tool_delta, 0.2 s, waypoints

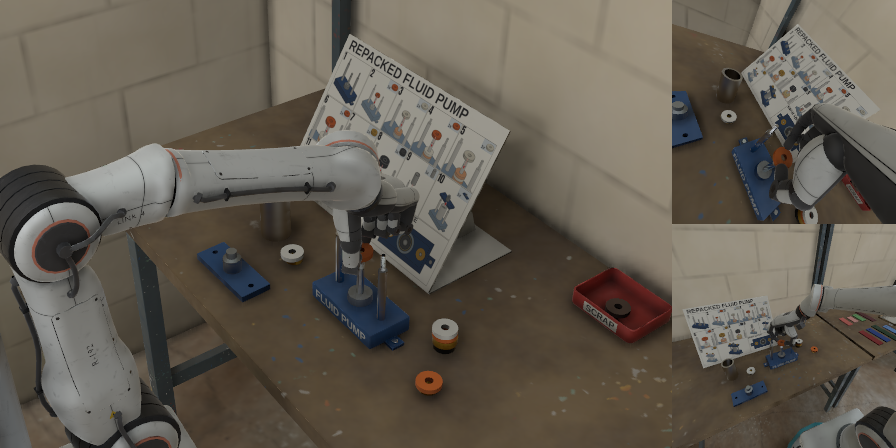R 41 983 1221, 1 100 3, 34 -3 94, 17, tips 24 40 154, 25 93 157, 9 64 89, -14 61 79, -31 59 72. Base. Camera 1104, 0 60 80, 100 0 0

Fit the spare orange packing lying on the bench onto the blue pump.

R499498506499500500484t500510497i501489496m500500501r500500500l501500500 B500500500
